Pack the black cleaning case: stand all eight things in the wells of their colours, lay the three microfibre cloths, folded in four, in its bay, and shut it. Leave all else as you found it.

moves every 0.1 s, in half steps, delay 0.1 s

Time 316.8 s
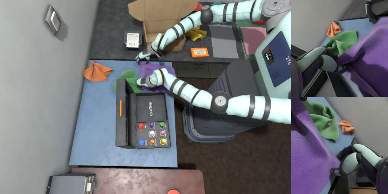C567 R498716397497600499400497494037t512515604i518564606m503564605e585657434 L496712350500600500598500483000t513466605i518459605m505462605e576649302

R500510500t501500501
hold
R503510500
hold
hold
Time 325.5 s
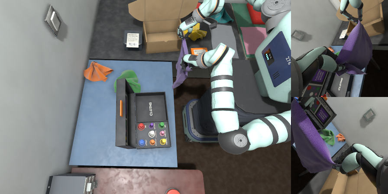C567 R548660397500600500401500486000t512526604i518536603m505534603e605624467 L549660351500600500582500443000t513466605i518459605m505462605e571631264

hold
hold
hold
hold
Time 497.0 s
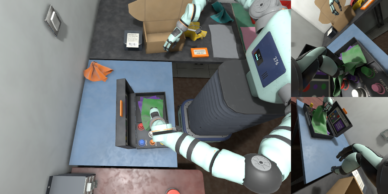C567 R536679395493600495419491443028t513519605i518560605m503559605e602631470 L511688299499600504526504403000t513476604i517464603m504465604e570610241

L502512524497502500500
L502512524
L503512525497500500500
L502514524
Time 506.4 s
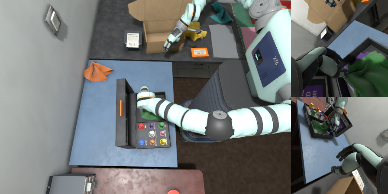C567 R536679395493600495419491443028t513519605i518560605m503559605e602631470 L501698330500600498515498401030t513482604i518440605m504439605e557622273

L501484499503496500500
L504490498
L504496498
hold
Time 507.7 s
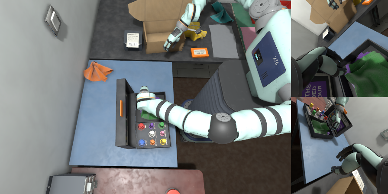C567 R536679395493600495419491443028t513519605i518560605m503559605e602631470 L501695327500600498515498401019t513476604i518445605m504446605e557619270

L501510479496504499500t500496500i500504500m500505500
L501510479496504499500t500496500i500504500
L501512482497504500500t500496500i500504500
L501518487i500501500
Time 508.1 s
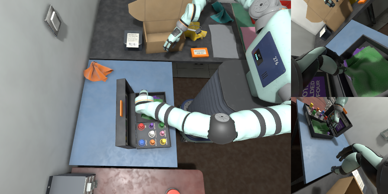C567 R536679395493600495419491443028t513519605i518560605m503559605e602631470 L500697322501600494512494401008t513472604i517450605m504452605e557620270

L501522490497502500500t501490497i500505498m500504499
L503526491t500498500i500501500m500501500
L501526493t501491497i500506498m500503499
L501526493t500504501i500498501m500498500
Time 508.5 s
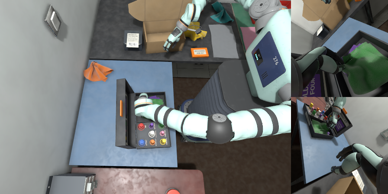C567 R536679395493600495419491443028t513519605i518560605m503559605e602631470 L500702321501600493510493401000t513466603i517453604m504454605e557624271

L501526493i500499501
L501526493m500498501
L501524493
L501520496t500497499i500502499m500501500
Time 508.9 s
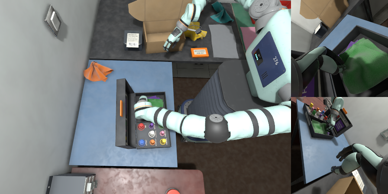C567 R536679395493600495419491443028t513519605i518560605m503559605e602631470 L499708319501600493510493401004t513469604i518452605m504452605e557629272

L503514497t501490497i500506498m500503499
L503512497t501487496i500508497m500504498
L503512500
L503510500t501494498i499504498
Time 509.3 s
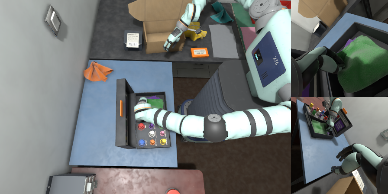C567 R536679395493600495419491443028t513519605i518560605m503559605e602631470 L499711319501600493510493401000t513462602i518455604m504455604e558632273

L503508497t501498499i499503499
L503506497t501500500i499502499m500499500
L501506499t500501501i500501500m500499501
L503504500t500502501
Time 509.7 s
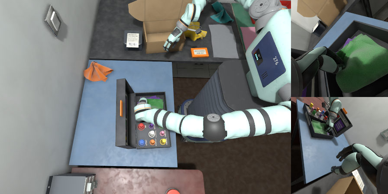C567 R536679395493600495419491443028t513519605i518560605m503559605e602631470 L499713319501600493510493401000t513463603i517455604m504456604e558633274

Lt500502501i500499500m500499501
hold
hold
Lt500502501
Li500500501
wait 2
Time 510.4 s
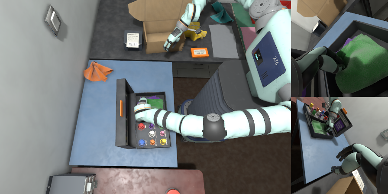C567 R536679395493600495419491443028t513519605i518560605m503559605e602631470 L499713319501600493510493401000t513465604i517454604m504455604e558634274

L504502498m500499501
L504502501
L506502503
L506502503
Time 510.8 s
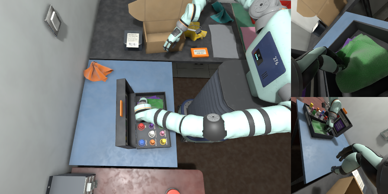C567 R536679395493600495419491443028t513519605i518560605m503559605e602631470 L499713319501600493510492401000t512466604i517455605m504455605e558634274

L506502506
L509502508
L509502508
L507502510
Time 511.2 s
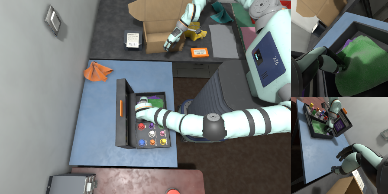C567 R536679395493600495419491443028t513519605i518560605m503559605e602631470 L500713321501600492510492401000t512466604i517455605m504455605e558633274

L509500511
L510500510
L509502508
L509502508
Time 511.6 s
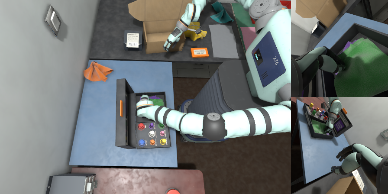C567 R536679395493600495419491443028t513519605i518560605m503559605e602631470 L502713323501600492510492401000t512466604i517455605m504455605e557632275

L509502508
L509502508
L509502508
L507502507
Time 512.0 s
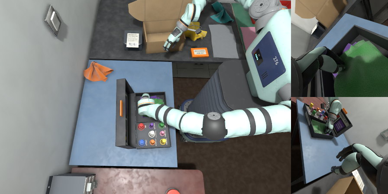C567 R536679395493600495419491443028t513519605i518560605m503559605e602631470 L503713325501600492510492401000t512466604i517455605m504455605e557632275

L506502506
L504502504
L504502501
hold
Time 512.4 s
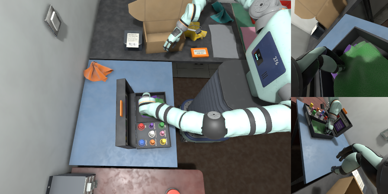C567 R536679395493600495419491443028t513519605i518560605m503559605e602631470 L504713327501600492510492401000t512466604i517456605m504455605e557631275

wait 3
L503500500
L503496500t500501500i500498500m500498500
L503492500t500504500i500495500m500496500
L503488497t500506500i500493500m500494500
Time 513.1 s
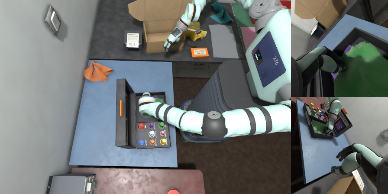C567 R536679395493600495419491443028t513519605i518560605m503559605e602631470 L504713327501600493510492401000t512466604i517455605m504455605e557631275

L503484497
L501480499
L501480499
L504478498
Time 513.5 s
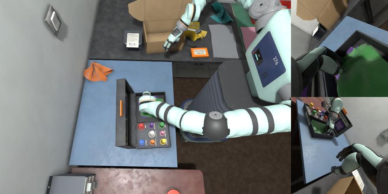C567 R536679395493600495419491443028t513519605i518560605m503559605e602631470 L504709327501600492510492401011t512472604i517449605m504449605e557628274

L507472498
L511468500t500501500
L514464500501498501500
L516462498501496501500
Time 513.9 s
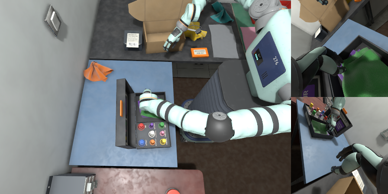C567 R536679395493600495419491443028t513519605i518560605m503559605e602631470 L505703327501600493510493401011t512472604i517448605m504449605e557622272

L520460500503488500500
L526458502506478500500
L528458502506474500500
L530460504506472500500
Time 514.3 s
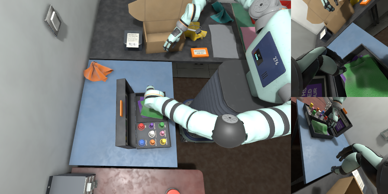C567 R536679395493600495419491443028t513519605i518560605m503559605e602631470 L509694328500600495520495402012t512473604i517448605m504449605e558611266

L527464504506474500500
L521470501506478500500
L516480501503486500500
L511488500501492501500
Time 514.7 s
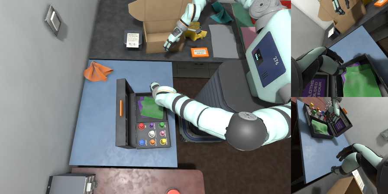C567 R536679395493600495419491443028t513519605i518560605m503559605e602631470 L514685329500600499539499408012t512473604i517448605m504449605e561598265

hold
hold
hold
L503506500503502500500t500495500i500504500m500504500
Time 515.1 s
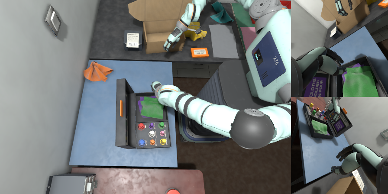C567 R536679395493600495419491443028t513519605i518560605m503559605e602631470 L515684329499600500543500409012t512473604i517448605m504449605e562595265

L503512500506506500500
L501524501509510503500m500504500
L504534504514514505500i500501500m500501500
L506542506520520505500t501491497i500505498m500503499
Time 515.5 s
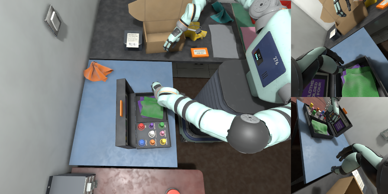C567 R536679395493600495419491443028t513519605i518560605m503559605e602631470 L515687330499600504538504408005t512469604i517452605m504452605e561601262

L503548506521522507500t500498499i500501500m500501500
L503552506521520507500t501491497i500505498m500503499
L504550504521518507500t502486494i500509497m500505498
L504542501514512505500t502482492i499512495m500506497
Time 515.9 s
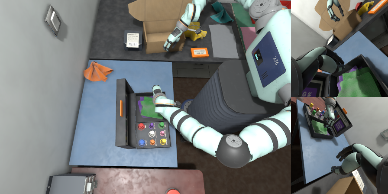C567 R536679395493600495419491443028t513519605i518560605m503559605e602631470 L515695332497599516525517405000t513465603i517454604m504454605e562622254

L504536501506506503500t500506502i500498501m500498501
L503532503i500498501
L503530500
L503530500
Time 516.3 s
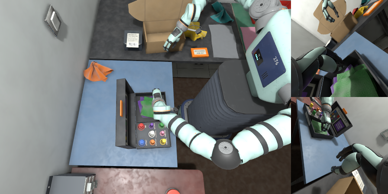C567 R536679395493600495419491443028t513519605i518560605m503559605e602631470 L516705333496597525517525405000t512464603i517454605m503455604e564634253

L503528500
L503520500
L501514499
L501512499
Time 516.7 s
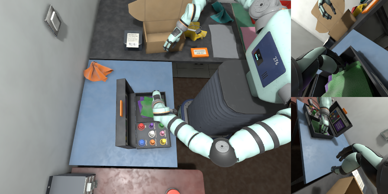C567 R536679395493600495419491443028t513519605i518560605m503559605e602631470 L516710333496597525517525405002t513468604i518453605m504454605e564639255

L503512500
L501510499
L501508499
L501506499
